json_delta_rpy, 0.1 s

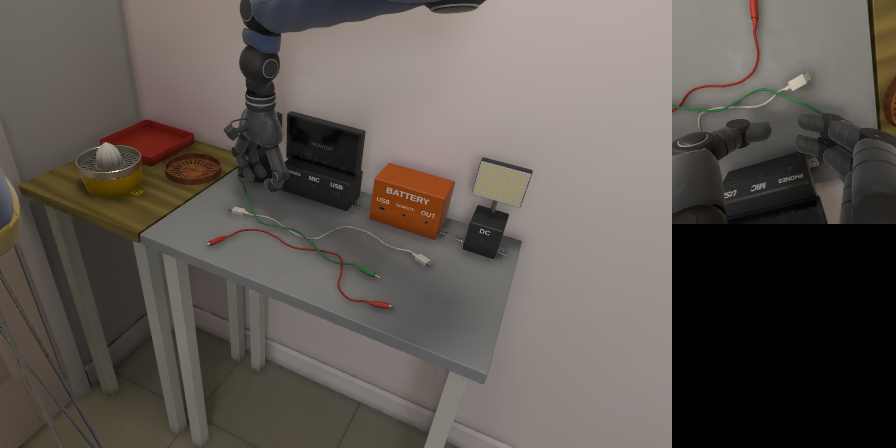R 683 118 872, 2 0 -100, 11 99 0, 29, tips 0 -26 159, 15 25 160, -15 25 160. Base. Camera 79 -598 1415, 64 52 -57, 67 -74 8

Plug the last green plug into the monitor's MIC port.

{"arm": {"position": {"x": -0.1, "y": -15.6, "z": -0.6}, "rotation": {"roll": 0.1, "pitch": -0.1, "yaw": -4.0}}}
